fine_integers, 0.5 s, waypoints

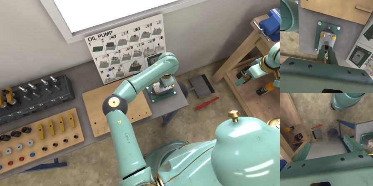R 310 -381 236, 0 0 -100, 0 100 0, 110. L 485 -36 119, 1 0 -100, 100 -1 1, 11. Base. Camera 189 211 953, 33 -13 -94, -38 -93 0
30984,-38115,23555,0,-31409,-6,11000,48534,-3648,11851,22330,22010,24,1122,0,0,0

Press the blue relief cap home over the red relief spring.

30990,-38106,23557,0,-31414,-3,11000,48554,-3658,12274,22330,22009,16,2622,6,7,3
